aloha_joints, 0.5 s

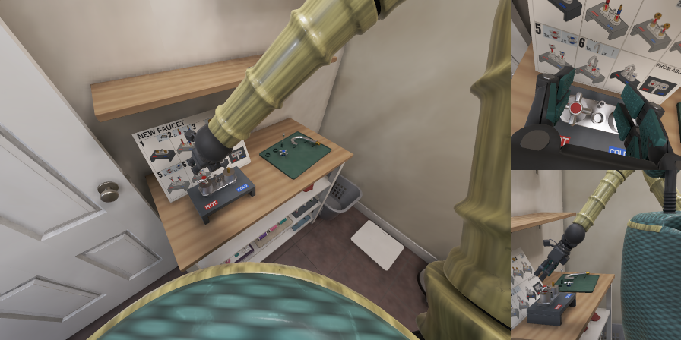R joints 144 3 53 128 -117 -31 -75, 558 208 204, 51 40 -76, 63 -78 1, 65. Torso joints 586. Base. Head 3 46. Camera 128 6 616, 70 3 -71, 5 -100 0
[2.513, 0.057, 0.928, 2.233, -2.048, -0.541, -1.307, 0.58, 0.586, 0.000, 0.000, 0.000, 0.051, 0.798]

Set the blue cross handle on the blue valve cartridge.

[2.471, 0.200, 0.745, 2.192, -2.142, -0.388, -1.474, 0.62, 0.586, 0.000, 0.000, 0.000, 0.052, 0.797]
